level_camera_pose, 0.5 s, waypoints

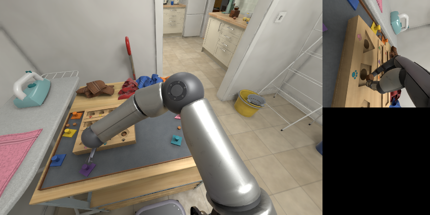R -257 485 286, 19 92 35, -84 -3 54, 5, tips 13 28 105, 13 52 106, 6 37 58, -8 35 51. Base. Head -12 47. Camera 1400, 0 73 68, 100 0 0
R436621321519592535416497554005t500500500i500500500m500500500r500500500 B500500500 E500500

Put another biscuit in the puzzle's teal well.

R434625321519591536415497553000t500506499i501494499m500500501
